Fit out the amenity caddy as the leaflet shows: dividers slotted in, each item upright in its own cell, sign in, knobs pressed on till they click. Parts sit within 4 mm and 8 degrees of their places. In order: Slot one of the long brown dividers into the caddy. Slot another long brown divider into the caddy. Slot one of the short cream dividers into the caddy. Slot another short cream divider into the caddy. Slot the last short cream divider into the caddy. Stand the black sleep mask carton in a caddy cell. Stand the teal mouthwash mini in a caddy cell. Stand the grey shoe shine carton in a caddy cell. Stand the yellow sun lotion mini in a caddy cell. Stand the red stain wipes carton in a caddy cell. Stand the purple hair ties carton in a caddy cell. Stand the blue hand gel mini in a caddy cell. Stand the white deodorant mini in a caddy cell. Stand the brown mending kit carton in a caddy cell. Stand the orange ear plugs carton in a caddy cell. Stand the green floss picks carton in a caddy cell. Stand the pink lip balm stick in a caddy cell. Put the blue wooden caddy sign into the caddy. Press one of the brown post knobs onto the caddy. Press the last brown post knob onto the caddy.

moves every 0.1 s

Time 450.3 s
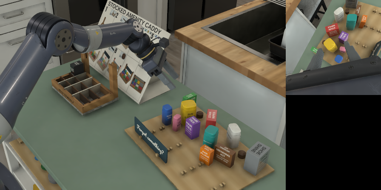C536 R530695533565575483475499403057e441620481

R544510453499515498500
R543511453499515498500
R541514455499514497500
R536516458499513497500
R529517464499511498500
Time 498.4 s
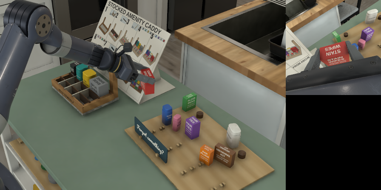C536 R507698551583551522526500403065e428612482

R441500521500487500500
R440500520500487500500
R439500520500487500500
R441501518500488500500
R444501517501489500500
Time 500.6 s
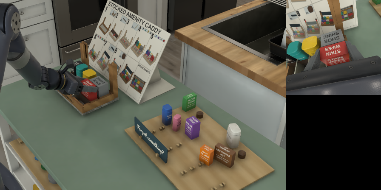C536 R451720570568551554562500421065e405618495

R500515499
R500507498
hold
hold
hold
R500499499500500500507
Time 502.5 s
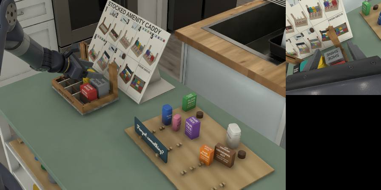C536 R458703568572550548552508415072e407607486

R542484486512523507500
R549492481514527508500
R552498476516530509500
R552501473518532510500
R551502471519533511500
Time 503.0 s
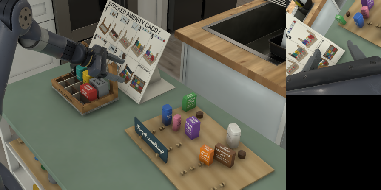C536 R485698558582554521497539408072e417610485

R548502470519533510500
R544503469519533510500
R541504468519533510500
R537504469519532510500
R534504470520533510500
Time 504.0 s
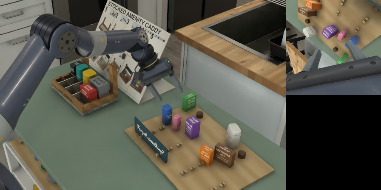C536 R524704530552584485416554511072e445621478

R525509484523530511500
R525511486523528511500
R524512489521526510500
R522513491520524510500
R519514493518519508500
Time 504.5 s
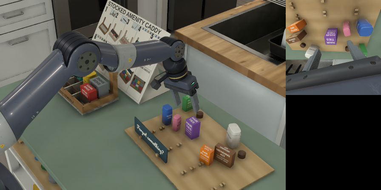C536 R538710522528596500432520570072e459629470

R515514494514514506500
R510515496510510504500
R505512498505505502500
R501505499
hold
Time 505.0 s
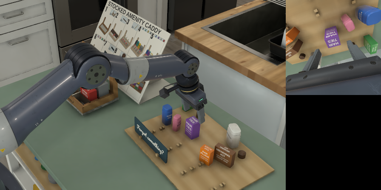C536 R544718520521597514447500585072e465635467

R499499499
hold
R500503500500500500481
R500510500501500499500
R499516500
R499517500
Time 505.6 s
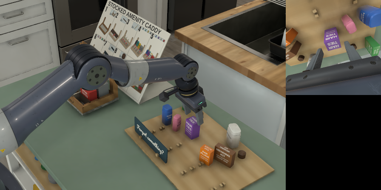C536 R544722521522596514447500584054e465636467

R500516500
R500512499
R499508499
hold
hold
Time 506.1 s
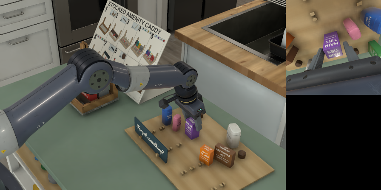C536 R544728521522596514446500584053e466639468

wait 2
R500499499500501500497
hold
R499500499500500500500
R499499499500500500497
hold
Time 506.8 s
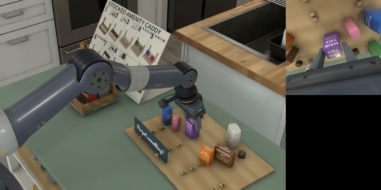C536 R544728521522597514447500585047e466639468

R500499499500500500497
hold
R499499499500500500497
hold
R499499499500500500497
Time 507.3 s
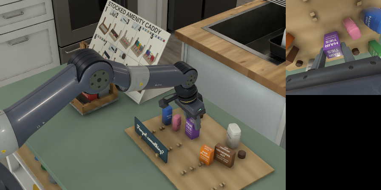C536 R544728521522597514447500585041e466639468

hold
R500499499500500500497
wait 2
R499498500
R499489500
R498476500501499500500
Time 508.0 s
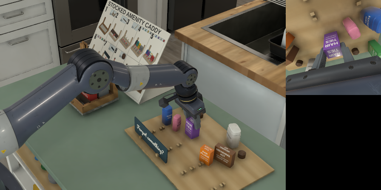C536 R544727521522597514447500585039e466639468

R496463501
R493455502
R488450506
R484452509
R480458512
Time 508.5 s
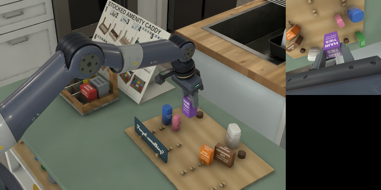C536 R540703524522596515446499584039e460626467

R476469513500499500500
R473482515
R468491519500499500500
R461497524
R454498528500499500500
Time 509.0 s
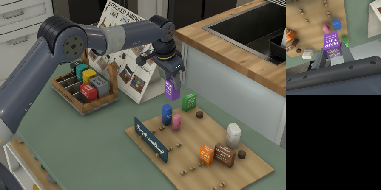C536 R524694534522596515445499584039e450616470

R449499530500498500500
R449500530
R449500530500499500500
R448501531500498500500
R450501530
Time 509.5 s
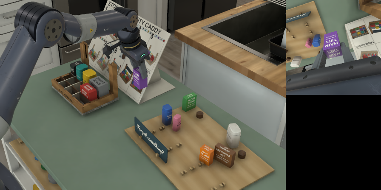C536 R498694549522596515443500582039e436610477

R449501531
R449501531500499500500
R450501530500498500500
R450502530
R448502531500498501500
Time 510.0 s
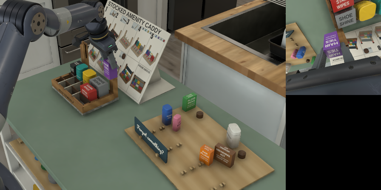C536 R471695567522596515441500581039e423612485

R449502530
R450503529501499500500
R453503528501499500500
R457504526500498500500
R462505523
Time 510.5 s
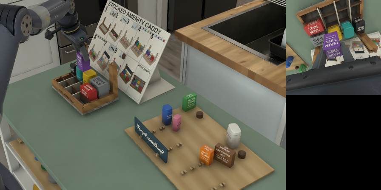C536 R442698585521596516439500579039e411620495

R468505519
R477505513
R483506509
R491504504501499500500
hold
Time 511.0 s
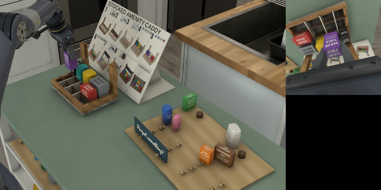C536 R430701592521596516438500579039e406627500

hold
hold
R500510498
R500522497
R500533498
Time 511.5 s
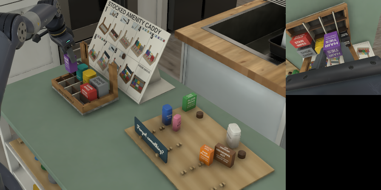C536 R430706592521596517438500578039e406628501

R500537499
R499537498
R499530498
R500522499
R500515499
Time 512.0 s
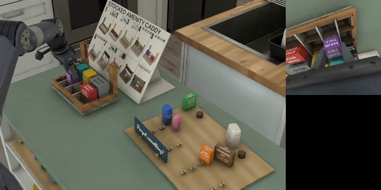C536 R430724592521596517438500578039e406635504

R500507499
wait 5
R500498499
hold
hold
hold
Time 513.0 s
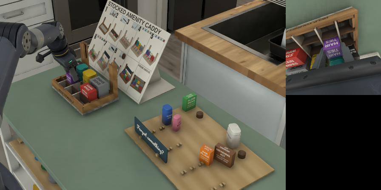C536 R430726592521596517438500578039e407636504

R500498498500500500507
hold
hold
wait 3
R500493499
R500482499
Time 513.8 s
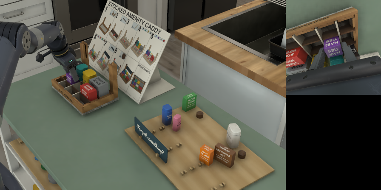C536 R430725592521596517438500578046e407636504

R501471498500501500500
R504465494500502501500
R509464488499505502500
R516468481498508503500
R522476474497511504500
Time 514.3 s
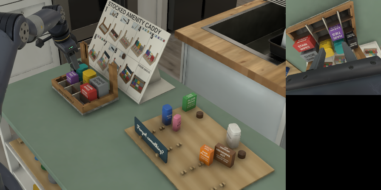C536 R434708588519597514444499583046e408626499

R528484467497514505500
R533492462497518507500
R538497457496522509500
R540500455496524510500
R539501456498525510500
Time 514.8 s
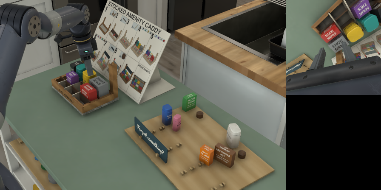C536 R452704567508600503476499597046e420617490

R539501460499525510500
R540501464499525510500
R539502468500525510500
R540502472502525510500
R541502475503525510500
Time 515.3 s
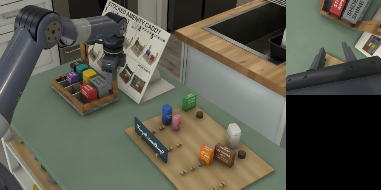C536 R474705549490599503524499597046e436616481

R543503479503525510500
R546504483504525510500
R548505486506525509500
R549506489506524507500
R549507491506522507500
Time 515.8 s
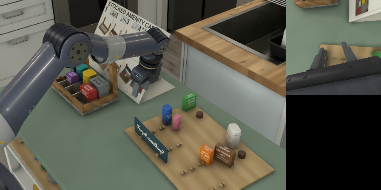C536 R500708541477595520566500575046e454626474

R547508493506520506500
R542509494506518504500
R532509496505513502500
R523510497504509501500
R514509498502505501500
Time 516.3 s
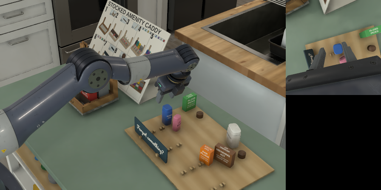C536 R520713538478591536585500553046e465641470

hold
hold
hold
hold
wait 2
R499500500
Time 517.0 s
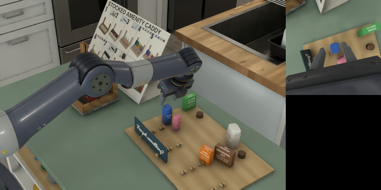C536 R522715538478591536586500552046e466643470

hold
hold
hold
R499508499500501500495
R499517498
R499519498501501500500
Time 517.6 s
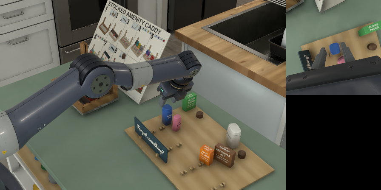C536 R521718538478591536586500551041e467644470

R500515499
R500507499
hold
hold
R499500499500500500497
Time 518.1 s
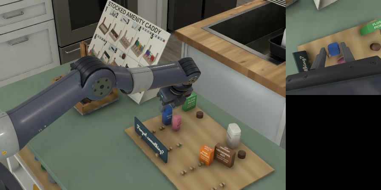C536 R521723538478590537586500550041e467646470

hold
R500499499500500500497
hold
R499499499500500499497
hold
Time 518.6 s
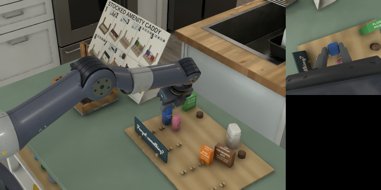C536 R522723538478590537586500550032e467645470

R499499500500500500497
hold
R500499499500500500497
hold
R499497499
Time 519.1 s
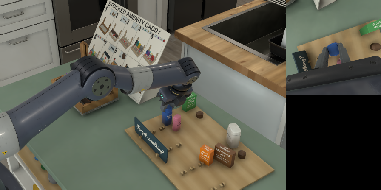C536 R522723538479591537586500550028e467646470

R498487500500499500500
R496477502500496498500
R493469507501489495500
R488468511501481492500
R483470516502474489500
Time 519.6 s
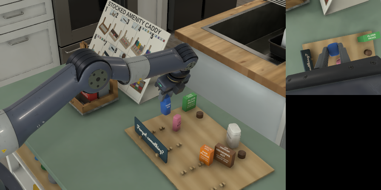C536 R519711541479592534577494563028e464640471

R479472520502468486500
R476477522502464485500
R476481523502462485500
R475484523502460485500
R474487522501460485500
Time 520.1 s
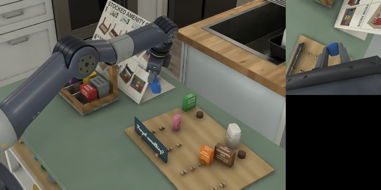C536 R508700552484595527524478594028e455635479

R474490521501460486500
R474491521501460486500
R474492521500460487500
R474494519500460487500
R473497519500459488500
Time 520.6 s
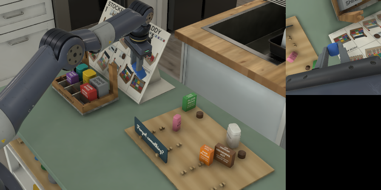C536 R492696565494598518440482578028e445633487

R472497519499460488500
R472499519499460488500
R472499518499459488500
R472498517498459488500
R471498517497460488500
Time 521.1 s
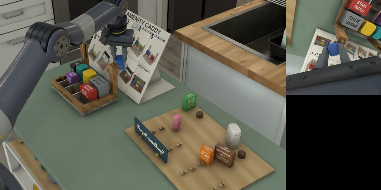C536 R477695576504599515401502514028e434631493

R469499516497460488500
R467501515496460489500
R470499515495460489500
R469500516495459488500
R469499515495459488500
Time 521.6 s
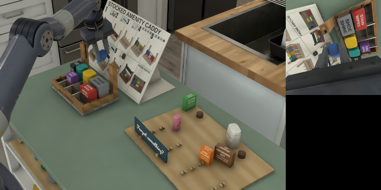C536 R462696585514598514417520448028e423630498

R468497514495460488500
R468498514494461488500
R466498513493460488500
R466499513493460487500
R467498512493461487500
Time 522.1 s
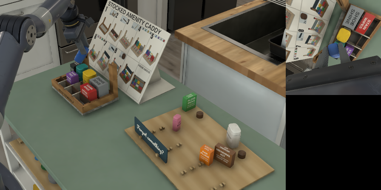C536 R445695593524595518481523404028e411629500

R467498511493462487500
R469498509493465488500
R472500508494469489500
R477503506495475490500
R482507504496481493500
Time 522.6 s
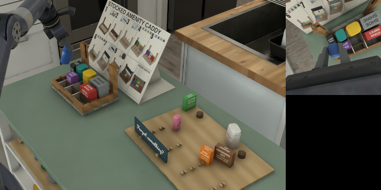C536 R427696600533591525552505414028e401628501

R487508502497487495500
R493506500
R498501499500498499500
hold
R500498499500500500500
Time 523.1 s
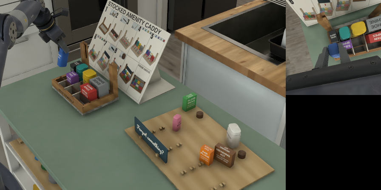C536 R423699601534590527562500422028e399628502

hold
hold
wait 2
R501499498
R501499497
hold
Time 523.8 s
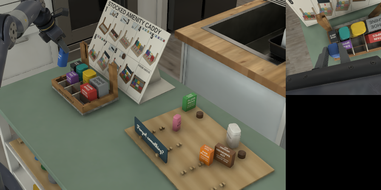C536 R423699600534590527562500421028e399628502

hold
R500498499
hold
R500502499501500499500
R500509499502501498500
R499519498502501498500
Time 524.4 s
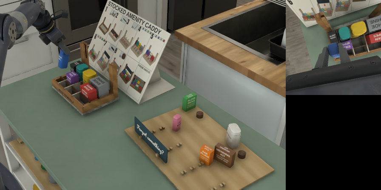C536 R424702601536589528561500421028e399628502

R499529498
R499532499
R500532499
R500525498
R499520497
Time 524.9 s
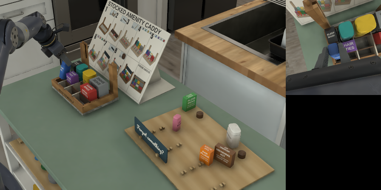C536 R424714601537588530561501421028e399633504

R498522495
hold
hold
hold
hold
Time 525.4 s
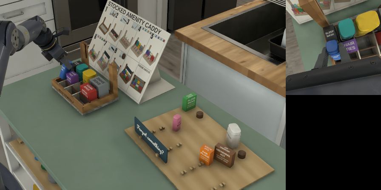C536 R424718601537588530561501421030e398635505

R499491497499500501507
R501474498500500500500
R504457498501500499500
R506451494501500498500
R507455490501500498500
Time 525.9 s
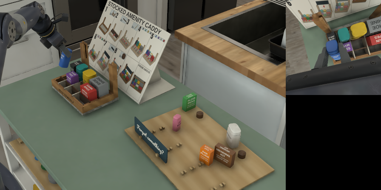C536 R425701600539587530561500421029e399627501

R510462487502500498500
R513474483502500497500
R517485478503500496500
R523494470504500495500
R529499462505500494500
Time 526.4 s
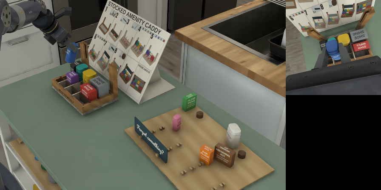C536 R435691588545582535561501421029e401611490

R534504456505500492500
R536508452506500491500
R536512450506500492500
R534516451506500492500
R531520455505500492500
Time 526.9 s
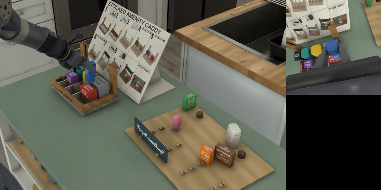C536 R454698562556570544562500421029e407599477

R526522461505499493500
R524526464505500494500
R522531467504500495500
R517534474503500495500
R512534481503500496500
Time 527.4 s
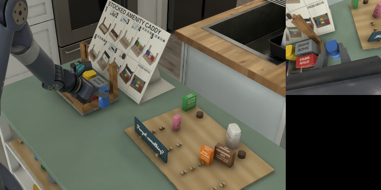C536 R466715545562561549562499422029e415602479

R507529488
R504524493
R501516497501500500500
hold
R500500499
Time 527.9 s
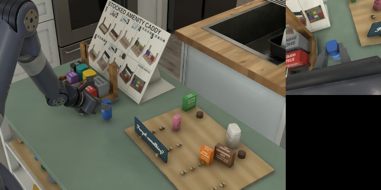C536 R467724543563559550562500422029e420610485

hold
hold
R500500498
R500502498
R500503498
R500504499501500499500
